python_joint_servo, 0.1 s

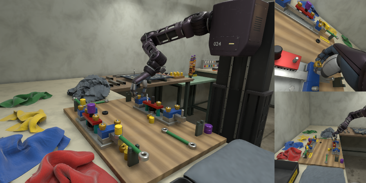R joints 52 70 -90 131 15 -74 100, 388 -246 91, 2 1 -100, 94 -35 1, 14, tips 13 26 104, 20 52 106, 6 53 105, -9 36 47, -18 35 43. Torso joints 735. Base. Camera 873 404 319, -57 -78 -25, -81 58 3
arm.servo_j([0.900, 1.214, -1.579, 2.294, 0.269, -1.298, 1.739])
arm.gripper.move(0.014)
arm.move_thumb(0.013, 0.026, 0.104)
arm.move_index(0.020, 0.052, 0.106)
arm.move_middle(0.006, 0.053, 0.105)
arm.move_ring(-0.009, 0.036, 0.047)
arm.move_little(-0.018, 0.035, 0.043)
torso.move(0.735)
base.move(0.000, 0.000, 0.000)

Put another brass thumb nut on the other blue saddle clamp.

arm.servo_j([0.961, 1.163, -1.644, 2.288, 0.293, -1.402, 1.858])
arm.gripper.move(0.000)
arm.move_thumb(0.016, 0.041, 0.100)
arm.move_index(0.019, 0.043, 0.103)
arm.move_middle(0.005, 0.046, 0.102)
arm.move_ring(-0.009, 0.036, 0.046)
